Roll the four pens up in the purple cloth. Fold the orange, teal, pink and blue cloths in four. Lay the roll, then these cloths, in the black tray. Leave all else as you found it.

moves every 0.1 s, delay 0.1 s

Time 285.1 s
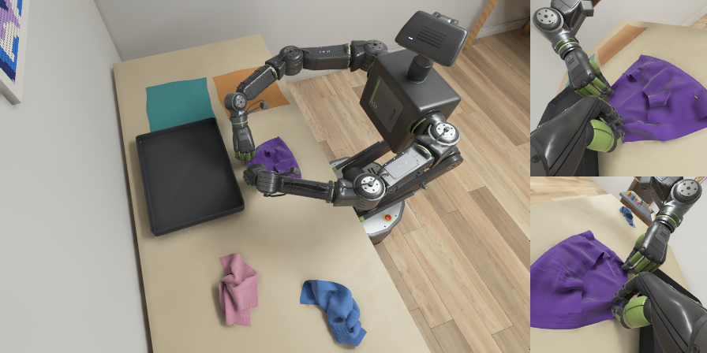C559 R483756430500600498527498404000t516543623i521557626m505554624r487550622l473553609e523706510 L495757401500600501537501407000t515455621i521442625m504444624r488446622l472444609e575707365

R506486502500500502500 L507485503499499502500
R508485503499500503500e500487512 L508485503499499503500t502489495
R510485504499501504500e500489516 L509485503499499504500
R511484505499501504500e501489517 L511484504499499504500
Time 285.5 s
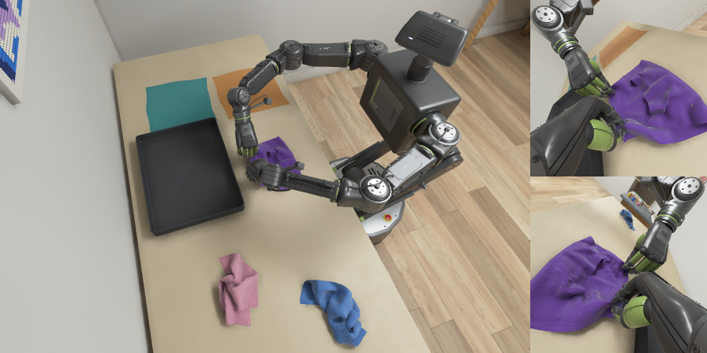C559 R485750431497600498527498404000t516543623i521557626m505554624r487550622l473552609e523701516 L497751402496600500538501408000t516455622i521442625m504444624r488446622l472444609e579704360

R513484505498501504500m500496498 L512484505498499504500
R514485505498501504500 L514485506498500504500
R515485505499500504500 L515484506498500504500e512488489
R517487506499500504500 L517487506498499504500
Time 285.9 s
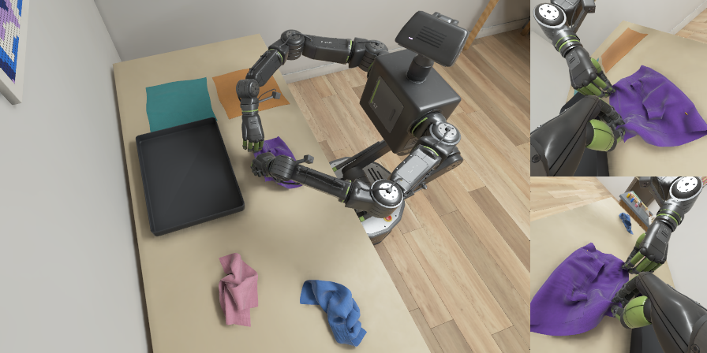C559 R490745432491600495526498403000t516543623i521557626m504554624r487550622l473552609e523698522 L502745403491600498539501408000t516454622i521442625m504444624r488446622l472444609e583701355

R518488506499500505500 L517488506499499504500
R519490507499500505500 L518491507498499504500
R519491507498501505500 L519491508498499505500
R519493507498501504500 L520493508498500505500
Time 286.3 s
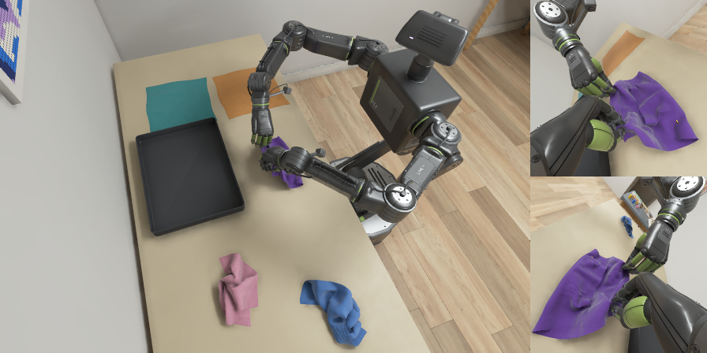C559 R497740435484599494526499403000t516543623i521557626m504554624r487550622l473552609e525693530 L509740406484599494540501408000t516454622i521442625m504444624r488446622l472444609e589697350

R520494507499500505500 L519494507498500505500
R520497507499500505500 L519497507498499505500e514492492
R520500507499501505500e506492515 L520500508498499505500
R520503508499501505500e506492514 L520502508498499504500
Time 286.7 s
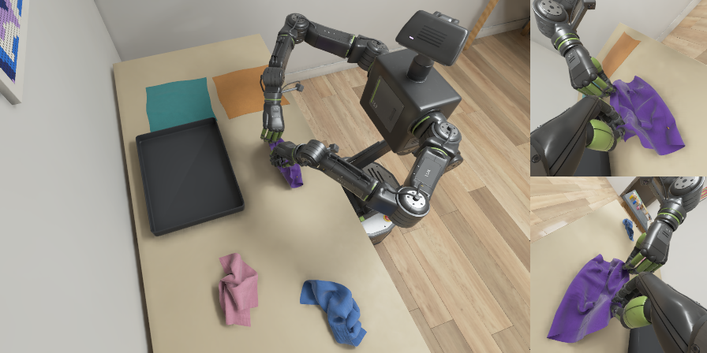C559 R505738438477597492525498403000t516543623i521557626m504554624r487550622l473552609e527691537 L517739408477597491541502409000t516454622i521442625m504444624r488446622l472444609e596694346

R520504508498500505500 L520504507498499504500
R520506507498500505500 L519506507497500504500
R519506506499501504500 L518507508498500505500
R517507506499501504500 L517508507498499504500
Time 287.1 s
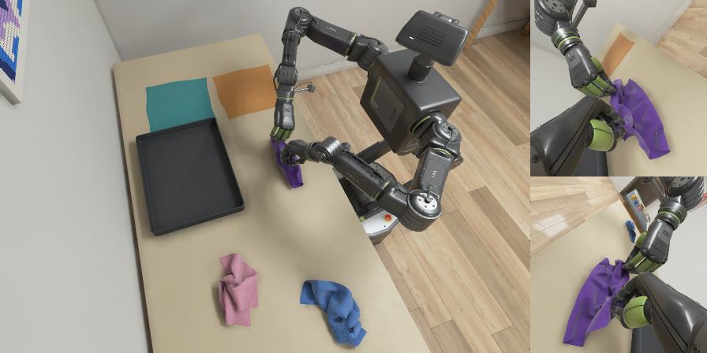C559 R514740441468594490524498403000t516543623i521557626m504554624r487550622l473552609e530688544 L526741412469594487542501409000t516454622i521442625m504444624r488446622l472444609e603693342

R515509505499500504500 L515509506498499503500
R514511505499500503500 L514511505498499503500
R513512505500500502500 L513512505499500503500
R513512505500500502500e501501503 L512512505499500502500
